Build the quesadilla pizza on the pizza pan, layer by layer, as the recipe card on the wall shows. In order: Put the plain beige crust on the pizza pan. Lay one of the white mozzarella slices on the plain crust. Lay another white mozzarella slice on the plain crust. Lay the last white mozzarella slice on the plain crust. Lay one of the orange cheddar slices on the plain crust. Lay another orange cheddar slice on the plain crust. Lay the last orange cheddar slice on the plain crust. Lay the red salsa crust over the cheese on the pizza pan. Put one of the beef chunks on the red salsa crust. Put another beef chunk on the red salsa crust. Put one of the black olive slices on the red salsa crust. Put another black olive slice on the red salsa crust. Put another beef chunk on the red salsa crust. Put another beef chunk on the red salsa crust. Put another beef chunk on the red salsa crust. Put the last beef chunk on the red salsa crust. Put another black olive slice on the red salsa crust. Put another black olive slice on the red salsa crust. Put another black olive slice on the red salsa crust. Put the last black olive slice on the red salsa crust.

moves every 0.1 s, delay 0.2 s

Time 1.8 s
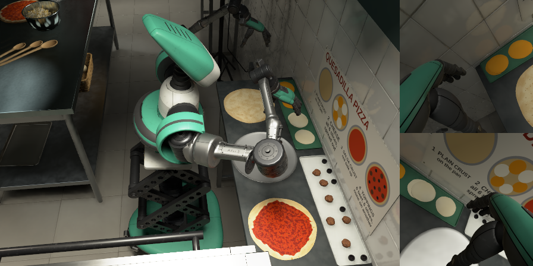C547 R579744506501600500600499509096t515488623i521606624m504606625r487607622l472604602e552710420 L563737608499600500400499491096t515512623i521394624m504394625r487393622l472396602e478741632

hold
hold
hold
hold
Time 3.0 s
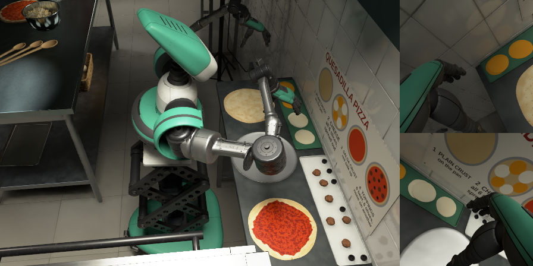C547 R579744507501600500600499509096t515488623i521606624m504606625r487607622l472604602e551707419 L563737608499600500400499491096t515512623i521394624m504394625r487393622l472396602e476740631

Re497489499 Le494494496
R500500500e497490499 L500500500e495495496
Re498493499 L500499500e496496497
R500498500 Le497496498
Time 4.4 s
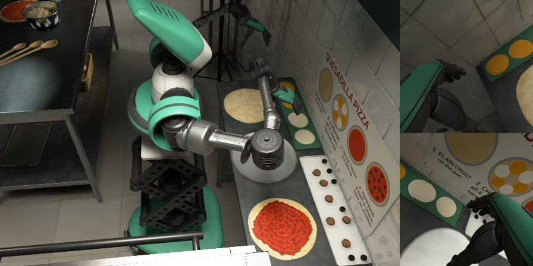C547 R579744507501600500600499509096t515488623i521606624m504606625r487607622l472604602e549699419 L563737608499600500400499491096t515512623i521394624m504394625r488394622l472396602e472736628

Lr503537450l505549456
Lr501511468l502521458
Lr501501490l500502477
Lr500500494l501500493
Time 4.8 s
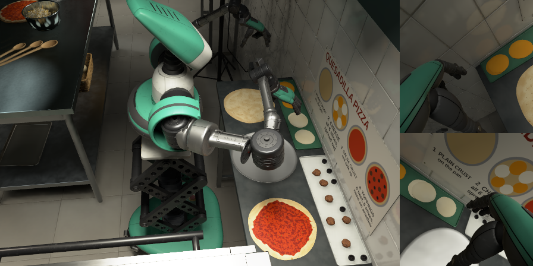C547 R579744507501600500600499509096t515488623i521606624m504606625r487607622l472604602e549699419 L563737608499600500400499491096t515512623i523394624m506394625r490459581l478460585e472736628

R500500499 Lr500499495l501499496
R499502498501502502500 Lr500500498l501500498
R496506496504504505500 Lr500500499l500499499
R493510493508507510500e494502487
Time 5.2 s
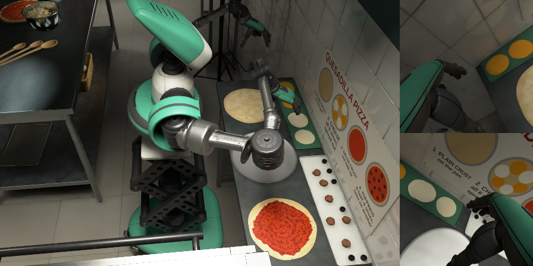C547 R579744507501600500600499509096t515488623i521606624m504606625r487607622l472604602e549699419 L563737608499600500400499491096t515512623i523394624m506394625r490460567l479462561e472736628

R488514490512511515500e491503483
R484517488515516519500e488506477
R480519487518521524500e484507472
R478515487521526529500e480507470
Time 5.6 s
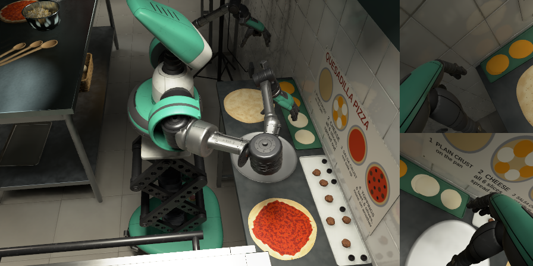C547 R576748505488599511599512499096t515488623i521606624m504606625r487607622l472604602e546701414 L563737608499600500400499491096t515512623i523394624m506394625r490460566l479461560e472736628

R475512487524531533500e474508466
R474507487525537537500e469510464
R477499488526542541500e464510464
R482493489527547545500e460511466
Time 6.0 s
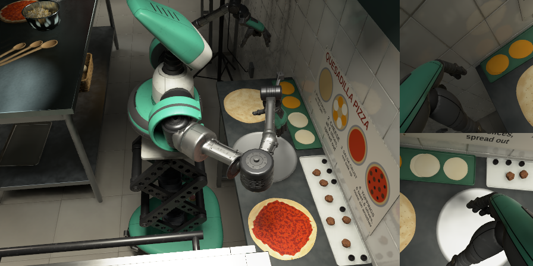C547 R565754501462579549581554475096t515488623i521606624m504606625r487607622l472604602e538704401 L563737608499600499400499491096t515512623i523394624m506394625r490460566l479461560e473736628

R490486488527550548500e456510468
R498482484527552551500e451509470
R507479479527553552500e447509474
R515480473527552553500e446508479
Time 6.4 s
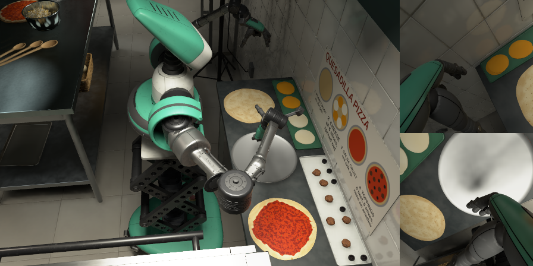C547 R558750498479528594510596474096t515488623i521606624m504606625r487607622l472604602e521708387 L563737608499600500400499491096t515512623i523394624m506394625r490460566l479461560e473736628

R520484466528551554500
R522489460528548553500
R521494455529545550500e449501493
R519499453528542546500e451502496
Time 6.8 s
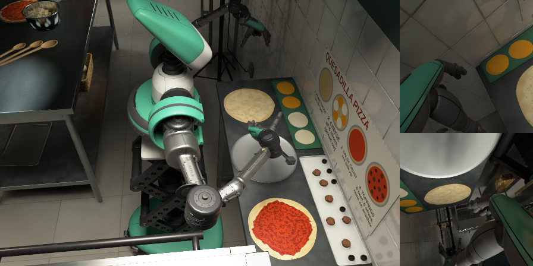C547 R566741487547498588440572534096t515488623i521606624m504606625r487607622l472604602e499711378 L563737608499600500400499491096t515512623i523394624m506394625r490460566l479461560e473736628

R515502454527537542500e456502499
R510504457526533536500
R506507461523528530500
R503508468519522524500
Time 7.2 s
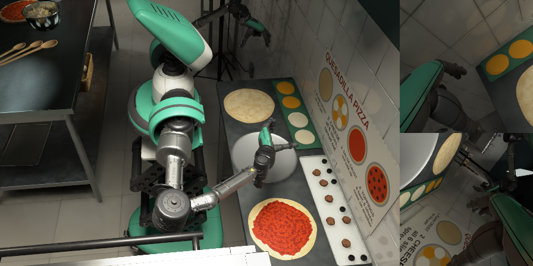C547 R575741466586519547452505588096t515488623i521606624m504606625r487607622l472604602e479712376 L563737608499600500400499491096t515512623i523394624m506394625r490460566l479461560e473736628

R502506475515517518500
R500505483510512512500
R500502492505506506500
R500500498
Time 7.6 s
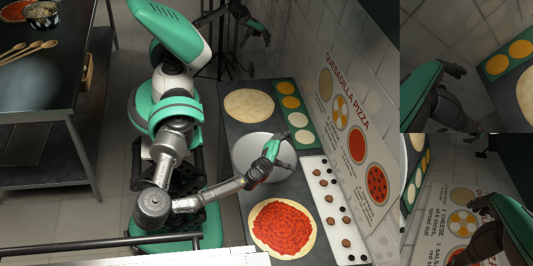C547 R576745451587542525490466594096t515488623i521606624m504606625r487607622l472604602e467711377 L563737608499600500400499491096t515512623i523394624m506394625r490460566l479461560e473736628

hold
hold
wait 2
R502499497500502500500
R508499491500505500500
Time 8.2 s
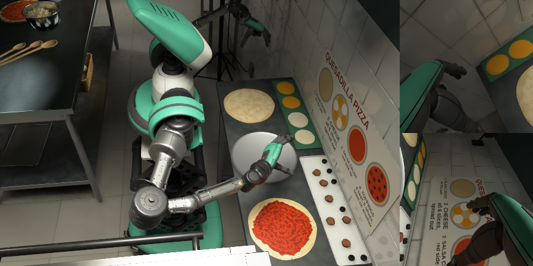C547 R576746449586546522497462592096t515488623i521606624m504606625r487607622l472604602e465711378 L563737608499600500400499491096t515512623i523394624m506394625r490460566l479461560e473736628

R514498484500508500500
R520497478500511501500e505496499
R524498470499515502500e506495499
R527500463498518503500e507496499
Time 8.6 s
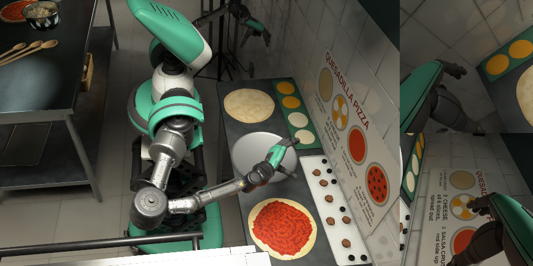C547 R581745444588546514505461592096t515488623i521606624m504606625r487607622l472604602e466712378 L563737608499600500400499491096t515512623i523394624m506394625r490460566l479461560e473736628

R527501456497520505500
R525504451497522508500
R522506448497523510500e508499499
R517509448497522513500e509499499
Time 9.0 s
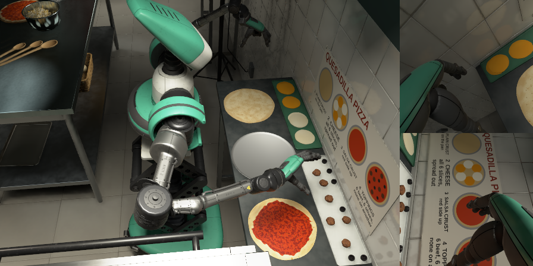C547 R592746426585551490531466588096t515488623i521606624m504606625r487607622l472604602e469709377 L563737608499600500400499491096t515512623i523394624m506394625r490460566l479461560e473736628

R510512450497519517500e509498499
R503514455498517520500e510497499
R496515464499513522500e510497499
R490514474501509524500e511497499
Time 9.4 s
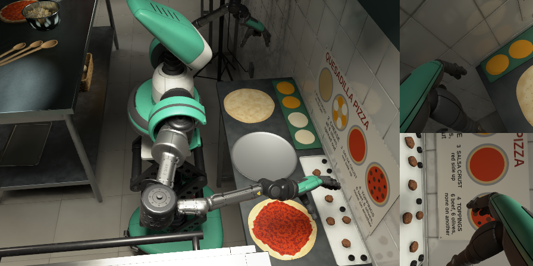C547 R597751403565567464562480575096t515488623i521606624m504606625r487607622l472604602e472708377 L563737608499600500400499491096t515512623i523394624m506394625r490460566l479461560e473736628

R485512485504504525500
R482508495507499524500
R480504504509495523500
R479498510510492521500
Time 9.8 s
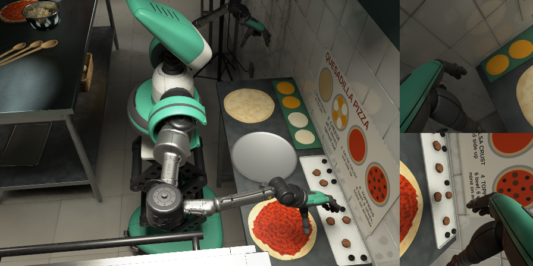C547 R591758393534585461574502568096t515488623i521606624m504606625r487607622l472604602e477706376 L563737608499600500400499491096t515512623i523394624m506394625r490460566l479461560e473736628

R480493515512489518500e509498500
R482489517513488515500e508497500
R483487518513487512500e507498500
R485485517512487509500e507500500
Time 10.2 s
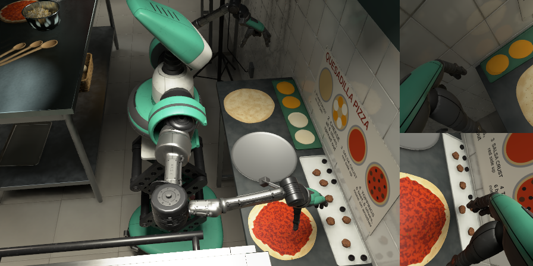C547 R581757399512597478562510578096t515488623i521606624m504606625r487607622l472604602e480706376 L563737608499600500400499491096t515512623i523394624m506394625r490460566l479461560e473736628

R488486514510489507500e505500500
R491488510508492505500e504500500
R494491508506494503500e502500500
R497494504504496501500e502500500
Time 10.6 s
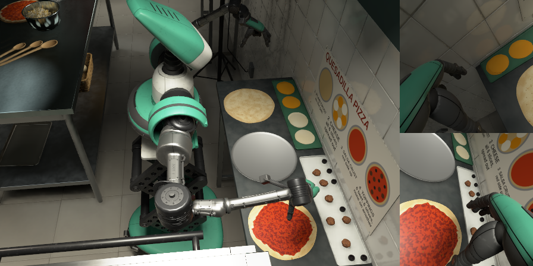C547 R575751406502600495547504588096t515488623i521606624m504606625r487607622l472604602e483706376 L563737608499600500400499491096t515512623i523394624m506394625r490460566l479461560e473736628

Re500500500
hold
R500500500
hold
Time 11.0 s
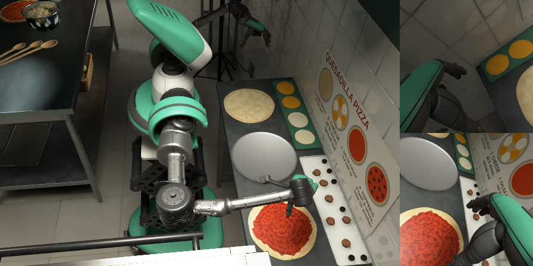C547 R574749408500600500542500591096t515488623i521606624m504606625r487607622l472604602e484706376 L563737608499600500400499491096t515512623i523394624m506394625r490460566l479461560e473736628

L500501498500502500500t500497501i501506501m500503500
L499507488500508500500t500491501i501512501m500509500
L499513477500515500500t500488501i500514501m500512500
L499519467500522500500t500489500i500512500m500512500
L499523461500527500500t500489500i500511500m500512500
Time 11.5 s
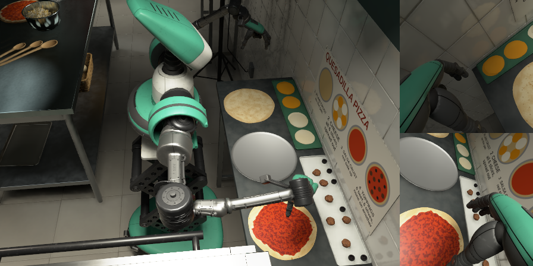C547 R574749408500600500543500590096t515488623i521606624m504606625r487607622l472604602e484706376 L563739605499600500400499499089t515506624i524404626m506400625r490460566l479461560e473737628

L499526458500529500500t500487500i500511500m500512500
L499525457500529500500t500486500i500511500m500512500
L499525457500529500500t500488500i500511500m500512500
L499525457500529500500t500490500i500505500m500510500
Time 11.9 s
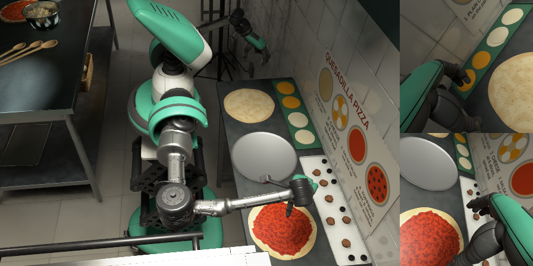C547 R574749408500600500543500590096t515488623i521606624m504606625r487607622l472604602e484706376 L562749588499600500407499537059t515491624i524419626m506415625r490460566l479461560e473741626

L500525457499529500500t500498500i500504500m500505500
L500525458499529500500t500498500m500503500
L500525458500529500500t500498500i500503500
L499525457500529500500t501488498i499506499m500506498r500499498l500500498
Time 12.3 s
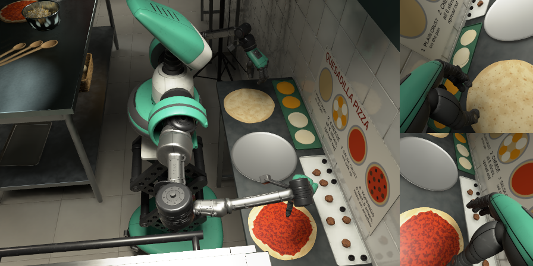C547 R574749408500600500543500590096t515488623i521606624m504606625r487607622l472604602e484706376 L561759570499600501431498572040t515481624i524427626m506426625r490460566l479461560e478741626

L499525457499529499500t500498500i500501500m500501500r500499500l501500500
L499525458499528500500i500498500m500499500
L499526462500524500500r500500501l500500501
L500526468500518500500
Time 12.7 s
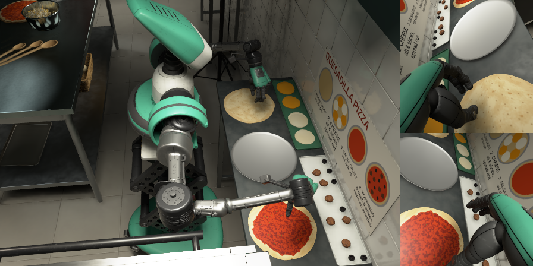C547 R574749408500600500543500590096t515488623i521606624m504606625r487607622l472604602e484706376 L561770552500600501467499594030t516475624i523430625m506430625r490459566l479461559e489748620

L500523479499509500500
L500518489499503499500
L499510496
hold
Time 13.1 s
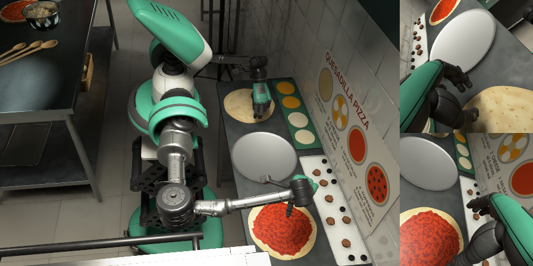C547 R574750407500600500543500590096t515488623i521606624m504606625r487607622l472604602e484706376 L561781540499600501488499599036t515478624i524428625m506428625r490459566l478461560e498755612

hold
hold
hold
L500502500
L499504500
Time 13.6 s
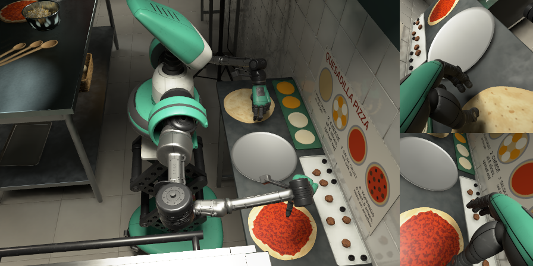C547 R574749408500600500543500590096t515488623i521606624m504606625r487607622l472604602e484706376 L561782540500600501489499599036t515478624i524428625m506428625r490460566l478461560e497756611

L499505499
L500505499
L500505499500499500500
L500505500
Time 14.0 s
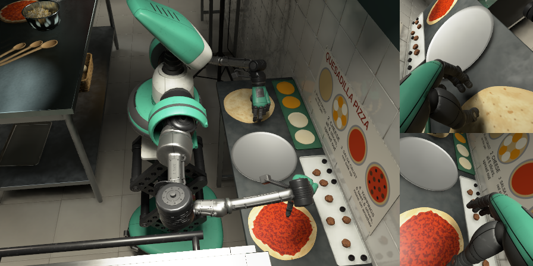C547 R574749408500600500543500590096t515488623i521606624m504606625r487607622l472604602e484706376 L560784539500600501489499599036t515478624i524428625m506428625r490460566l478461560e496757611

L499505500
L499505500
L500505500
L500505500
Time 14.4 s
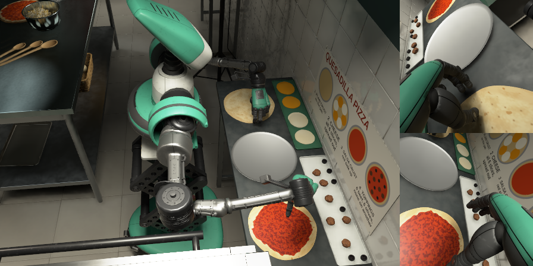C547 R574749408500600500543500590096t515488623i521606624m504606625r487607622l472604602e484706376 L560786539500600501488499599036t515478624i524428625m506428625r490460566l478461560e496757611

L500505500
L500505500
L500505500
L500504500
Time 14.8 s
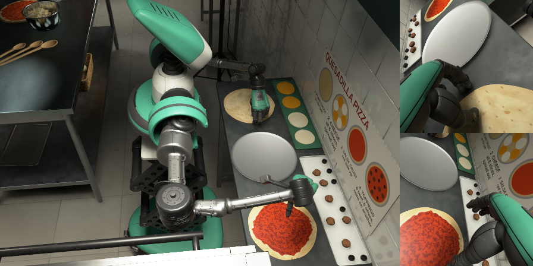C547 R574749408500600500543500590096t515488623i521606624m504606625r487607622l472604602e484706376 L560789539500600501488499599036t515478624i524428625m506428625r490460566l478461560e495758611

L500500500
hold
hold
hold
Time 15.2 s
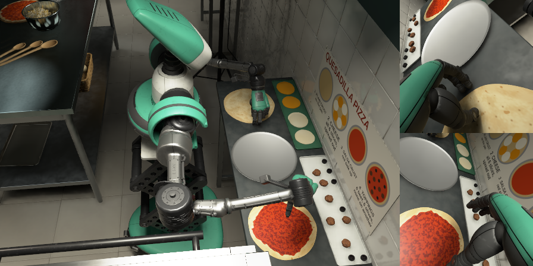C547 R574749408500600500543500590096t515488623i521606624m504606625r487607622l472604602e484706376 L560789539500600501488499599036t515479624i524428625m506428625r490460566l478461560e495758611

hold
hold
L500501500
L500502500
Lt500501500
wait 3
Lt500495500i500505500m500504500
hold
Li500505500m500504500
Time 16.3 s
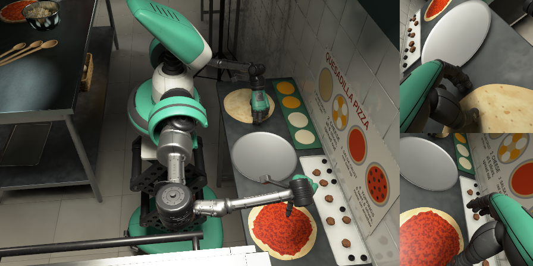C547 R574749408500600500543500590096t515488623i521606624m504606625r487607622l472604602e484706376 L560789539500600501488499599036t515479624i524428625m506428625r490460566l478461560e495758611

Lt500495500i500505500m500504500
Lt500495500i500505500m500504500
Lt500494500i500505500m500504500
Lt500498499i500505500m501504500
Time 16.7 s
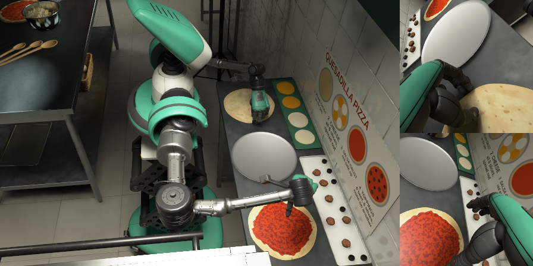C547 R574749408500600500543500590096t515488623i521606624m504606625r487607622l472604602e484706376 L560789539500600501488499599029t515477625i524435625m506433625r490460566l478461560e495758611

L500503500i500505500m501504500
Li500505500m500504500
Lt500498500i500506500m500505500
Li500506499m500505500
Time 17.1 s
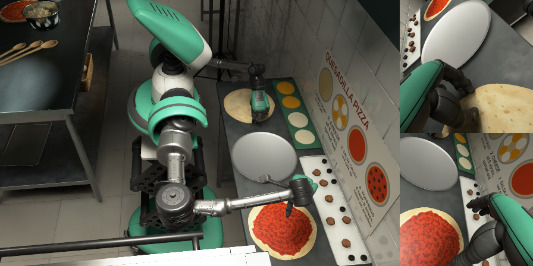C547 R574749408500600500543500590096t515488623i521606624m504606625r487607622l472604602e484706376 L560789539500600501488499599023t515477624i524440626m507438625r490460566l478461560e495758611

Li500507499m500505500
Li500506499m500505500
L500502501t500501500i500505500m500505500
Li500504500m500505500
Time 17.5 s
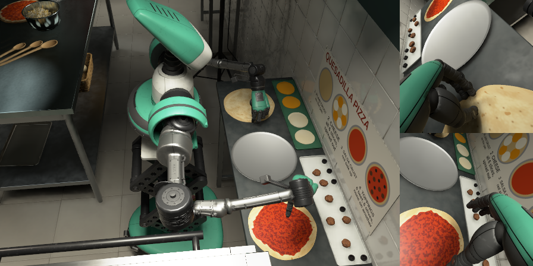C547 R574749407500600500543500590096t515488623i521606624m504606625r487607622l472604602e484706376 L560789539500600501488499599015t515475624i524447625m506444625r490460566l478461560e495758611

Li500504499m500505500
Lm500505500
Lt500496500i499501500m499500500
Lt500492499i499501500m499501499r500500498l501500499
